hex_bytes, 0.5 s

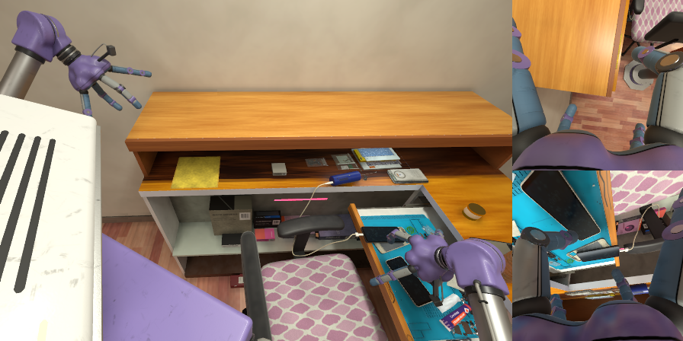R 519 740 339, 4 90 43, -54 -35 77, 99, tips 0 -61 179, 146 0 158, 0 58 179, -146 0 158. L -450 421 733, 50 86 7, 73 -38 -56, 154, tips 0 90 179, 146 0 158, 0 -83 179, -146 0 158. Camera 852, 2 71 71, 100 -2 0

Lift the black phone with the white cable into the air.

6DF98EA2D9657CD8B08588008368008058007F98007FC8047FB8007F996CD58A095FE8D085966480075D8008008008008008E17FF800800800
